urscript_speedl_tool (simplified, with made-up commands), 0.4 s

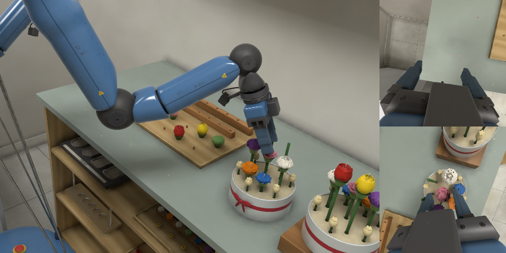R 247 553 864, 39 91 -14, -33 0 -94, 47. L -376 545 1374, 27 91 31, 69 4 -72, 94. Base. Camera 739, 4 52 86, 100 -8 0

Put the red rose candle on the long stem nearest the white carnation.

right: speedl(in_tool([-0.162, 0.020, -0.081, 0.23, 0.03, -0.43]), a=5)
right: rq_move(115)
left: speedl(in_tool([0.000, 0.000, 0.000, 0.00, 0.00, 0.00]), a=5)
left: rq_move(0)
set_base([0.000, 0.000, 0.000])
